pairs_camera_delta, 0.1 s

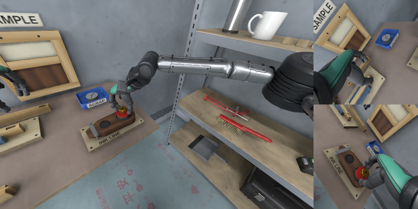R -134 18 457, -6 77 63, -91 -30 28, 41, tips 15 19 125, 24 75 125, 6 75 125, -10 40 64, -21 39 59. L -418 -15 339, -7 76 64, 23 64 -73, 60, tips 15 -9 124, 23 -84 126, 6 -84 125, -10 -40 66, -21 -39 59. Base. Camera 393, 7 -77 -64

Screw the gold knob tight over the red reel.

R: position x=+0 y=-2 z=+1 rotation rx=+1.7 ry=-18.3 rz=-14.7 grip=+1 thumb thumb_x=+0 thumb_y=-1 thumb_z=+0 index index_x=+0 index_y=+0 index_z=+0 middle middle_x=+0 middle_y=+0 middle_z=+0 ring ring_x=+0 ring_y=+0 ring_z=+2 little little_x=+1 little_y=+0 little_z=+0 | L: position x=+0 y=+0 z=+0 grip=+1 thumb thumb_x=+0 thumb_y=+0 thumb_z=+0 index index_x=+0 index_y=+0 index_z=+0 middle middle_x=+0 middle_y=+0 middle_z=+0 ring ring_x=+0 ring_y=+0 ring_z=-1 little little_x=+0 little_y=+0 little_z=-1 | base forward=+0 left=+0 turn_left=+0.0
